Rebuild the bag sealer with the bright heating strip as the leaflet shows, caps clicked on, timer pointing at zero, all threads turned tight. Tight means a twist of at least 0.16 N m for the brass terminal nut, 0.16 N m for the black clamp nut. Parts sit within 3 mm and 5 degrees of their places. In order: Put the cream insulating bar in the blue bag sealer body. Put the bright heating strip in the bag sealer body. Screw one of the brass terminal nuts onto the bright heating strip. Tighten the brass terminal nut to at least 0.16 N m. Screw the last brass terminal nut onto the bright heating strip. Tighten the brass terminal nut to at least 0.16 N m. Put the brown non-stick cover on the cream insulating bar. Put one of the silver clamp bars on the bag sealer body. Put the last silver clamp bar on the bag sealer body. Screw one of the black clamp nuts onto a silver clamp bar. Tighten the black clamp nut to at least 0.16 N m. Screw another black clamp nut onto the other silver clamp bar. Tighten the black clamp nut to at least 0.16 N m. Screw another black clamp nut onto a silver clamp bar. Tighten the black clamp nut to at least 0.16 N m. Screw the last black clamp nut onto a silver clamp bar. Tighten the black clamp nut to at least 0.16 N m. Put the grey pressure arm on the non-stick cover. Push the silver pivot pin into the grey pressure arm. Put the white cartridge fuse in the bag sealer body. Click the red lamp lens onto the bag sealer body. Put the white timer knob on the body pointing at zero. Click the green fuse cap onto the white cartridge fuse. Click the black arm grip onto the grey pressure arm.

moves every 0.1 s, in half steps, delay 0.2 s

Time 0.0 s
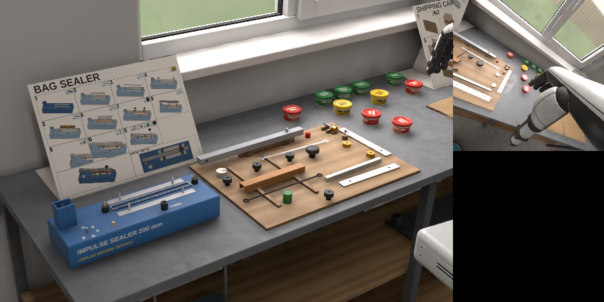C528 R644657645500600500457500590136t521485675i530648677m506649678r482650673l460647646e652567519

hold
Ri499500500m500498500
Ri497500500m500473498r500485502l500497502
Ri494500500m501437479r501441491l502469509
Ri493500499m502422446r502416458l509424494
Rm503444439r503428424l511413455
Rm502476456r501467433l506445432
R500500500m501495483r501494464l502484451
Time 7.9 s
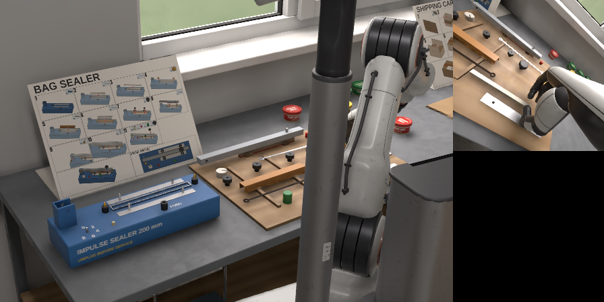C528 R591715642506599490444512582009t524545655i525588657m509561606r486557594l470556585e574602540

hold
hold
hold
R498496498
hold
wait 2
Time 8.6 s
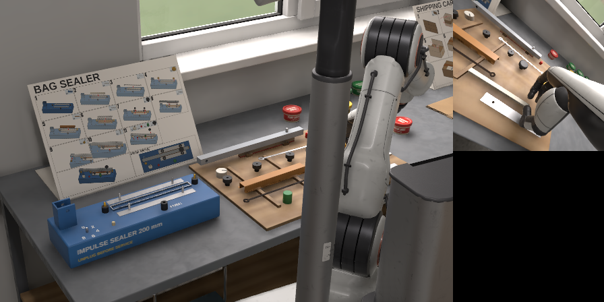C528 R591715642507599490444512582009t524545655i525588657m509561606r486557594l470556585e573601539

R488496491
R473494481
R461492474
R458494470
R465498476
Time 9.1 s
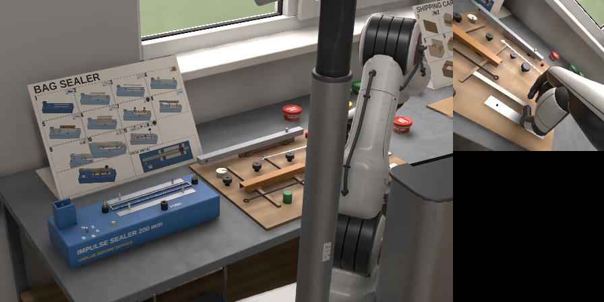C528 R585714638507599490444512582009t524545655i525588657m509561606r486557594l470556585e571599536

R475502483
R488502491
hold
hold
hold
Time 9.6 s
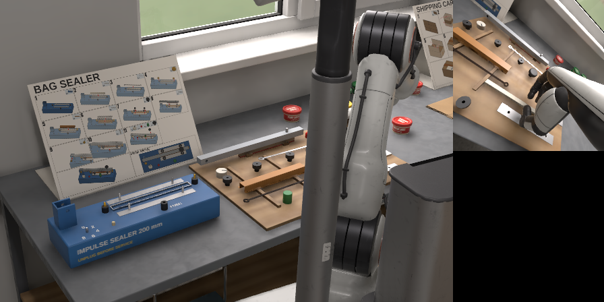C528 R581715635507599490444512582009t524545655i525588657m509561606r486557594l470556585e568597533

R500510498
R500522500
R500526500
R500522498
R498518498
R500516498
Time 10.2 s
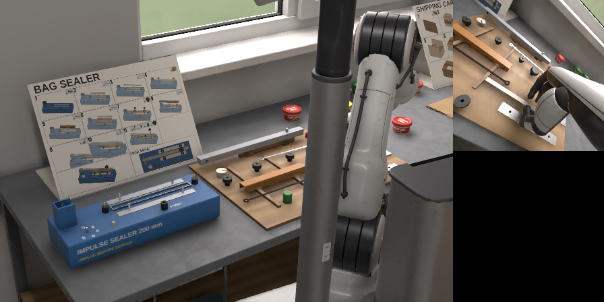C528 R581720636506599490444512582009t524545655i525588657m509561606r486557594l470556585e569598535

R500510498
hold
hold
Rt500503500i500497500
Rt500506500i500495500
Ri500495500
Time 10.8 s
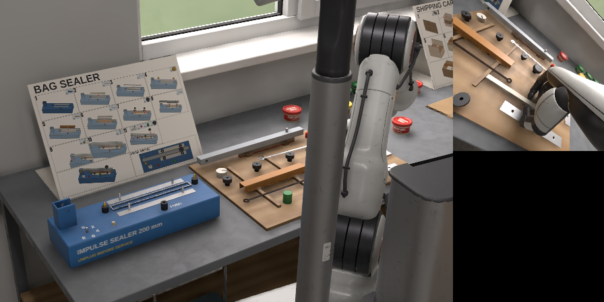C528 R581722636506599490444512582009t524545655i525588657m509561606r486557594l470556585e569599536

Ri501495500
Rt500502500i501495500
Rt500502500i501494500
Rt500498499i500499499
Rt500501498i500498498m500501499r500500499l501500499
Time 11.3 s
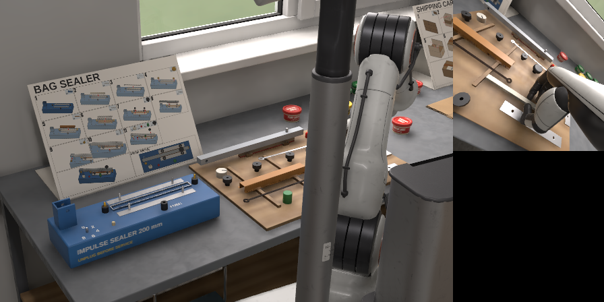C528 R581722636506599490444512582000t525551655i526581658m509561606r486557594l470556585e569599536

Rt500505497i500495497m500500496r500500496l501500496
Rt501507497i501494497m500499495
R500494500m500500495r500500496l501501496
R500480500t501507498i501493497m500500495r500500496l501501496
R500464498m500500495r500500496
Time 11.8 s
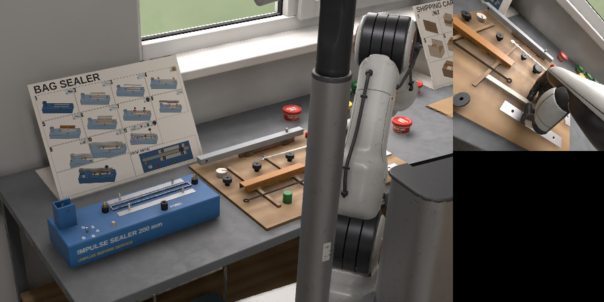C528 R581722636507599490444512582000t525551654i526580656m509561601r486557589l470556581e569599536

R500456498m500500496r500501496l500501497
R500460500m500500496r500501496l500501497
R498476500m500500496r500501496l500501497
Rm500500496r500501496l500501497
R500498498500500502500
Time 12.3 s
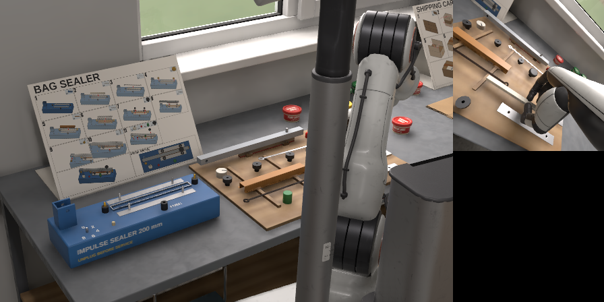C528 R581714636507599491444511582000t525552654i526580657m509562594r486558584l470558576e568597532

Rm500501497r499502498l500501498
hold
R496498496m500502498r499502499l500501499
R480492491
R461482482
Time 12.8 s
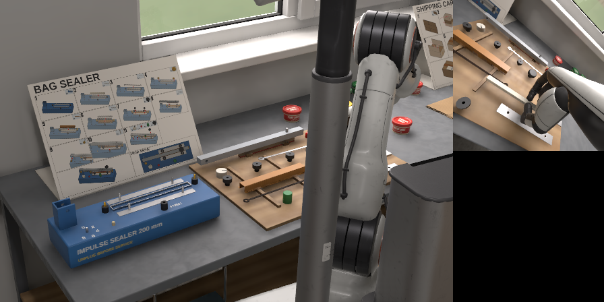C528 R581713636506599491444511582000t525552654i526580657m509562590r486559580l469559573e568597532

R437472471502500502500
R420468466
R414466462
R408468460500500502500
R406474461500498504500
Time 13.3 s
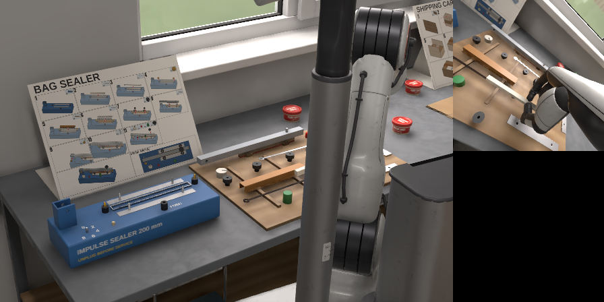C528 R563707628505600492444510582000t525552654i526580657m509564589r486560580l469560573e561591521

R404482463500498504500
R404486467500500504500
R400486467502500504500
R404486469502498504500
R402486467502498506500
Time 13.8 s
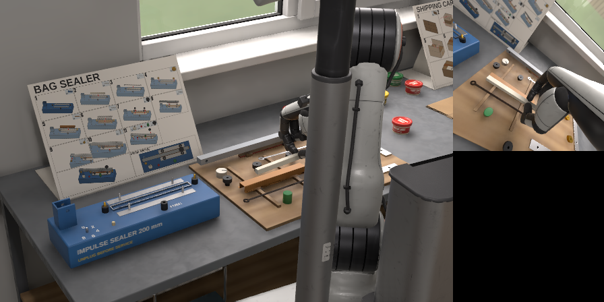C528 R540702620504600493444508582000t525552654i526580657m509564589r486560580l469560573e555588507

R402488465
R404488463500500504500
R404486463500500506500
R406486461502500506500
R406488459
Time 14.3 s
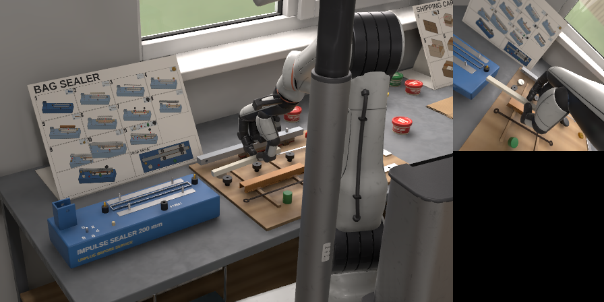C528 R510699610501600494443505582000t525552654i526580657m509564589r486560580l469560573e554588499

R406492455500498504500t500506498i502492496r500501499
R407494450502498506500
R411498446
R411500446500500506500
R412506452
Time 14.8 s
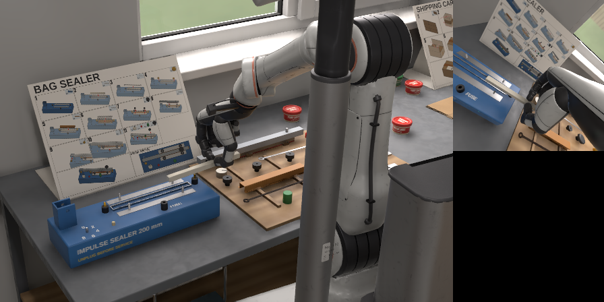C528 R487697599500600496443503582000t525552654i526579657m509564589r486561579l469560572e555588495

R412516456500500504500
R420524464500498504500
R447532475500498504500
R473534487
R492522496
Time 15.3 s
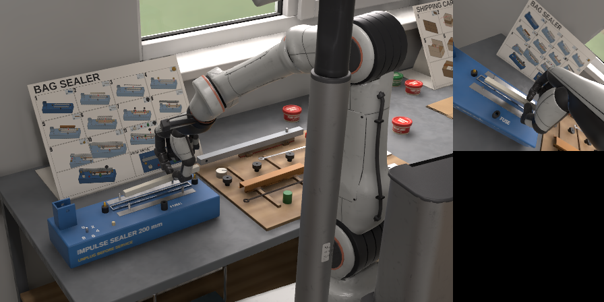C528 R464702587498600497442501582000t525552654i527579657m509564589r486561579l469560572e551588500

hold
hold
R504498500500500502500
R502498500
hold
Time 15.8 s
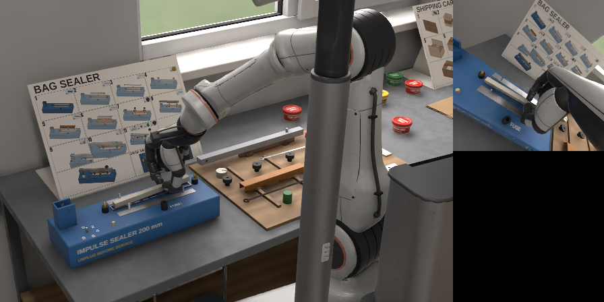C528 R462706586497600497442500582000t524552654i527579657m509564589r486561579l469560572e549588501

hold
hold
R504498500
R504498502
hold
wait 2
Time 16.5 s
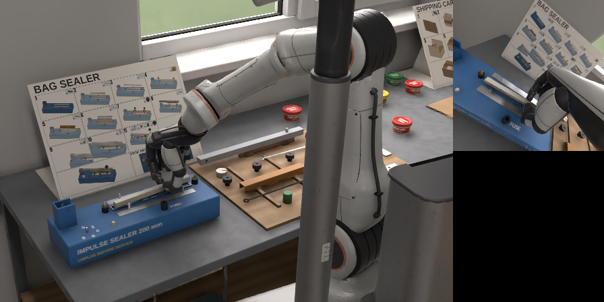C528 R463706587497600497442500582000t524552654i527579657m509564589r486561579l469560572e550588501

R500506500498506502500
R496512500498510504500
R498514498498506502500
R500512498
hold
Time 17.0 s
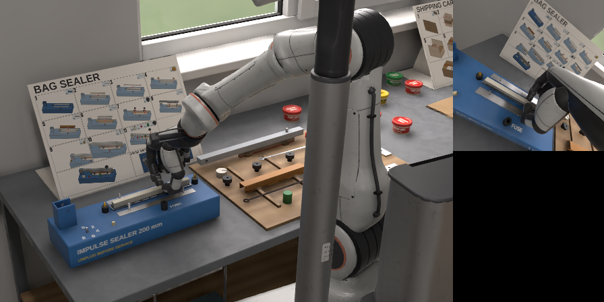C528 R462708587495600496446500584000t524552654i527579657m509564589r486561579l469560572e548588502

hold
R502500500
hold
Rt501505498i501494497
Rt500502499i500498499
Rt500499500i500501500
Rt500499500
Rt500498500i500502500
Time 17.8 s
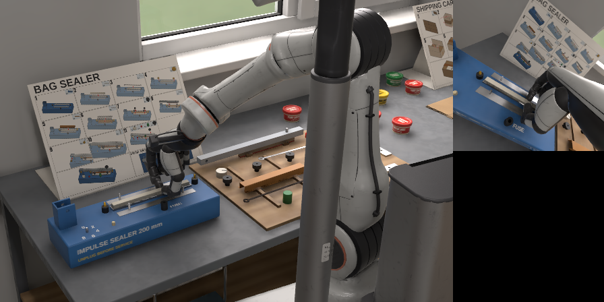C528 R462709587495600496446500584000t524551654i526580657m509564589r486561579l469560572e548588503

Rt500497500i500503500
Rt500494501i499508500m500499503r500499502l500499502
R502500500t500494500i498510500m500499508l500500504
Rt500497500m500497510r500497509l500498505
Ri499502500m500498510r500498506l501497508
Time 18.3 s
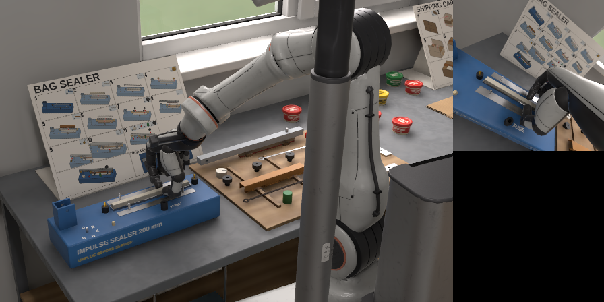C528 R462709587495600496446501584009t524545655i526587657m509563592r486560581l468559574e548588503

Ri500499500m500500508r500499504l501498505
Ri500498500m500501506r500500503l501500504
Rm500501503l501500502
Rm500500502r500500503l501500502
Rr500500503
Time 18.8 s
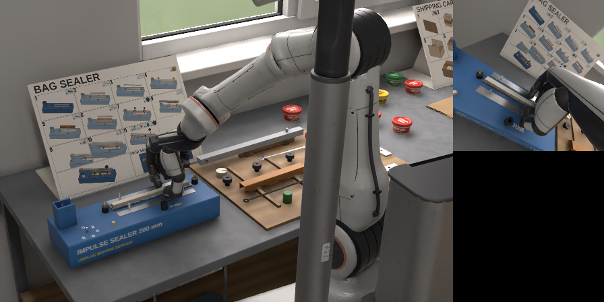C528 R462709587495600496446501584010t524544655i525589657m509561604r486558589l469557582e548588503

R502494500t500502500i500497500r500499504l501499502
R508478508t500505500i501495500
R521462519
R544462542t500500499i500499500
R565468563500500502500t500501499i500497499m500501498r500501499l500500499
R578480574t500498500i500499500m499501500r500500501l500500501
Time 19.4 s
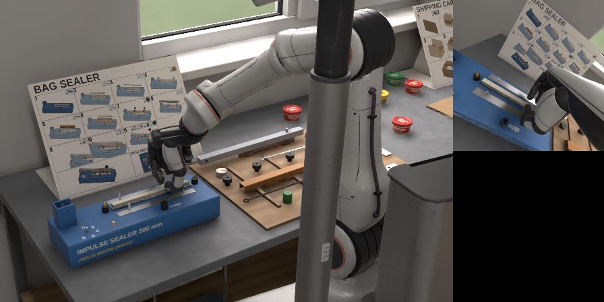C528 R465704590495600496446500584003t524549655i526585657m509561605r486557593l470555585e550588501

R582488578t500501500i500497499m500500499r500500499l500500499
R584498580500500500500t500501501i500501500m500500501r500500501l500500501
R582506578t500502500i500498499r499500500l500500499
R582514578i500501500r500500501l501500500
R580516578502500500500t500501500
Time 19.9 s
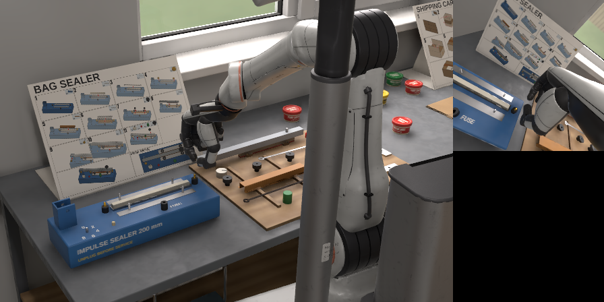C528 R488700612493600495446500584003t524549654i526584656m509562605r486557594l470555585e550588506

R580518576
R582516576502500500500
R580516576
R580516578502500502500
R580516576
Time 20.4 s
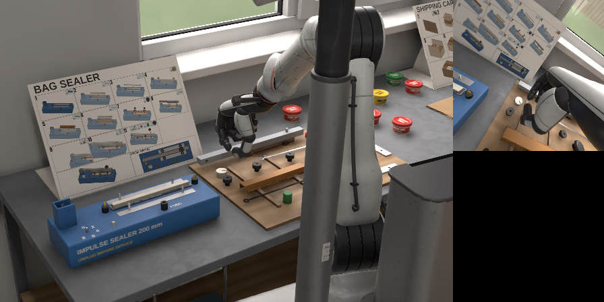C528 R507704631492600495445499584002t525550654i526584656m509562605r486557594l470556584e551592522

R580516576
R578516574500502500500
R571518569
R552524550502500500500
R529528527
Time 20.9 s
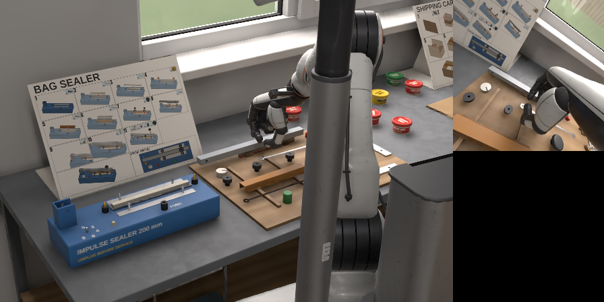C528 R528709652490599494445499584002t525550654i526584656m509562605r486557594l470556584e556600541

R510518510
hold
hold
hold
hold
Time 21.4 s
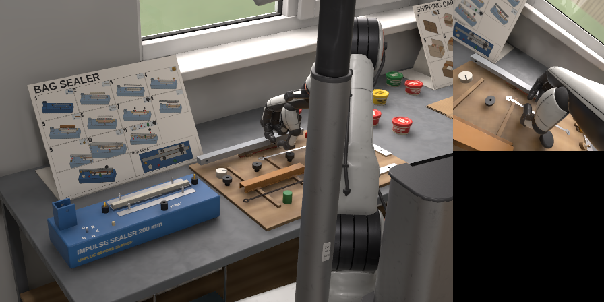C528 R534714658490599495445499583002t525550654i526584656m509562605r486557594l470556584e557603545

R500498498
R500498496
hold
R498496498
hold
R500498498
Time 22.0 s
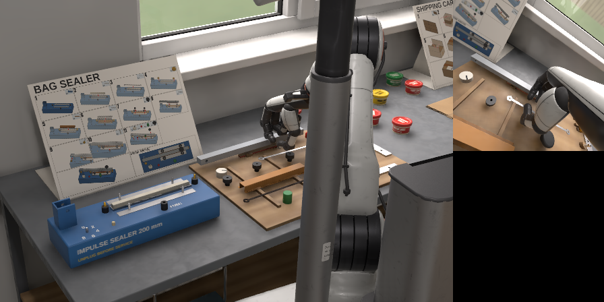C528 R534714658490599495445498583002t525550654i526584656m509562605r486557594l470556584e557602545

hold
R500506496
R500520496
R500532496
R500534498
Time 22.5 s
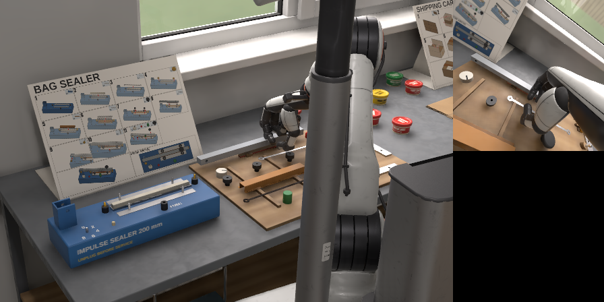C528 R533716658490599495445498583002t525550654i526584656m509562605r486557594l470556584e557603546

R500526498
R500518498i499503502
hold
Ri499504502
Ri499504502
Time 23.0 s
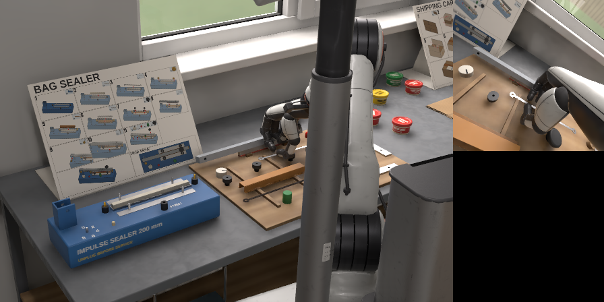C528 R534720657489599497445497583001t525550654i526582656m509562605r486557594l470556584e558604547

Rt500505500i500497501
hold
Rt500505500i501496500
Rt500504500i501496500
Rt500503500i501496500
R498500498t500504500i500497501
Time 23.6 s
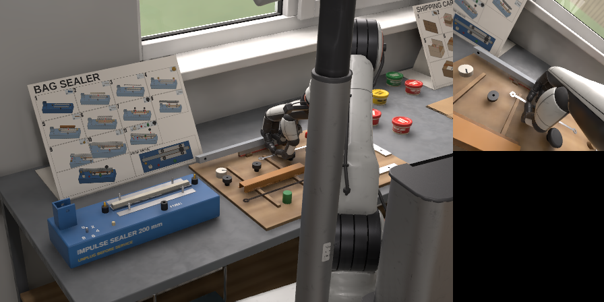C528 R534721658490599497445497583000t525555654i526578656m509562605r486557594l470556584e558604547

R498498494t500501499i500499499
R495498488t500502499i500498499m500500498r500501497l500500498
R493498484i500497499m500500496r500500496l500500496
R493496482t500502499m500500495r500500496
R495498486i500499499m500500498
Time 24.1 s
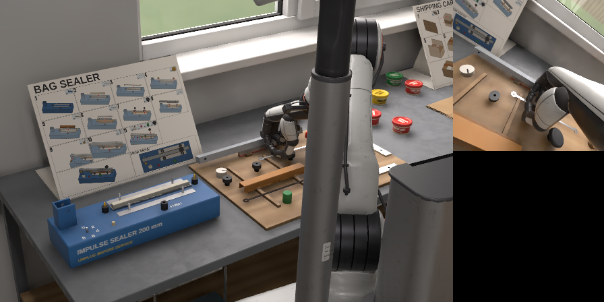C528 R533721656490599496445498583000t524557655i527575656m509562604r486557592l470556583e557603546

Rt500498500i500503500m499500501r500500501l500500501
Rt500494500i499508500m499500503r500500503l500500503
Rt500493500i499508500m500500503
Rm500500503r499500503l500500503
R500498498i499503500
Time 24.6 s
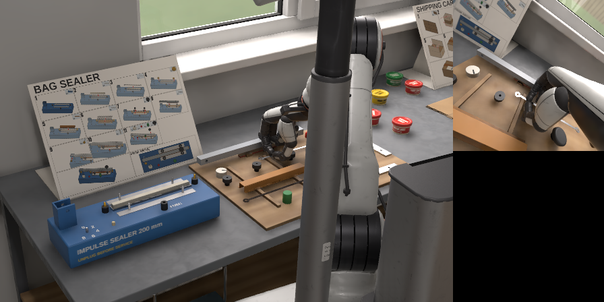C528 R532721654490599496445498583000t524552655i526581656m509562603r486557592l470556583e557603545

Rm500500502
hold
hold
hold
R502480498
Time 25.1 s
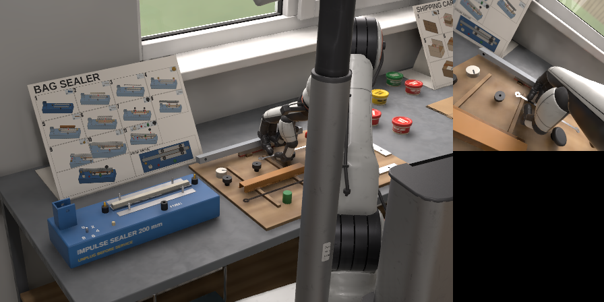C528 R532721654490599495445498583002t524550655i525583656m509562606r486557594l469556585e557603545

R506464504
R525458519
R544464534
R554480543
R554496545500500502500
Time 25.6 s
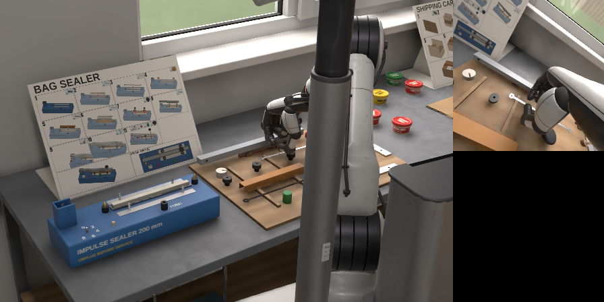C528 R537714658490599496445498583002t524550655i525584656m509562606r486557594l469556585e559603545

R542508534
R529508521
R512504509
R504500502
hold
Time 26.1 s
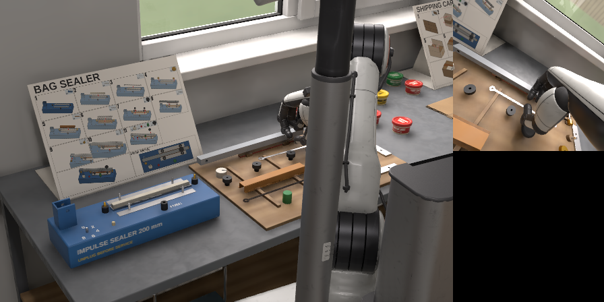C528 R547714667489599495445498583002t524550655i525584656m509562606r486557594l469556585e563608552

hold
R500514498
R500530498
R500536498
R500530498
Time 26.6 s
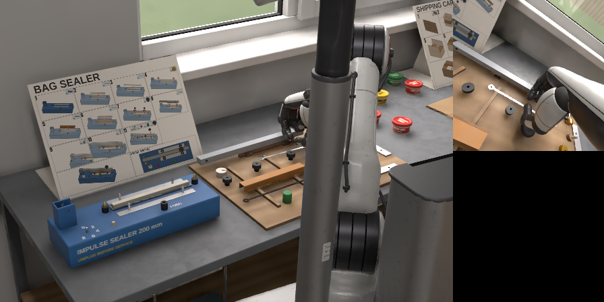C528 R547718666489599495445498583001t524550655i526582656m509562606r486557594l469556585e563609553

R500520498
Rt500505500i500497502
hold
Rt500505500i500497501
Rt500504500i501496500
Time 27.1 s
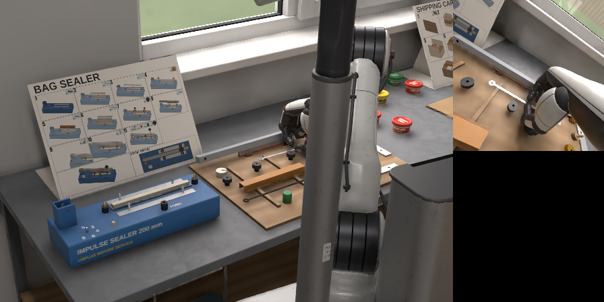C528 R547721667488599497445496583000t524554655i526577657m509562605r486557594l469556585e563610554

R496502498t500504500i500497500
R496494498t500504500
R498484498t500501499
R498476500t500502499i500497499m500501497r500501497l501500497
R500470498m500500496r500500496l501501496
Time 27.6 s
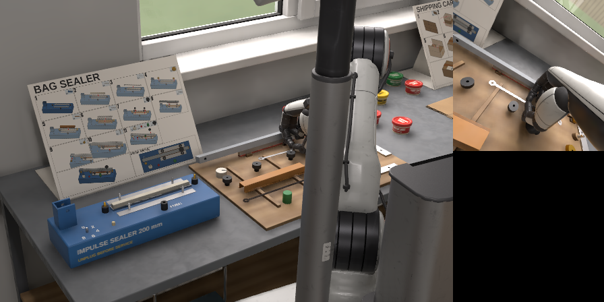C528 R547720666489599496445497584000t524557655i526575657m509561605r486557594l469556585e563610554

R500462498m500500495r500500496
R500466498m500500496r500500496l501501496
R500482498m500500496r500501497l500501497
Rr500501497
Rr500501498
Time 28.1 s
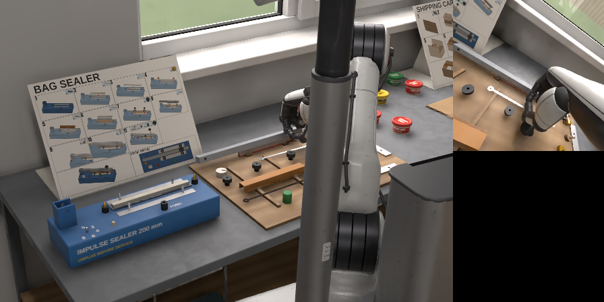C528 R547713666490599496445498583000t524557655i526574657m510562599r486557588l470557579e563608551

hold
Rr500501499
Rm500500499
hold
Rt500502499
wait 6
Rt500501499i500499499
Rt500498499i500503499m499500503r500499503l501499502
Rt500494500i499508500m499501505r500499506l500500502
Rt500493500i499510500m499501506r500499507l500500502
Rm500500503r500499504l500500502
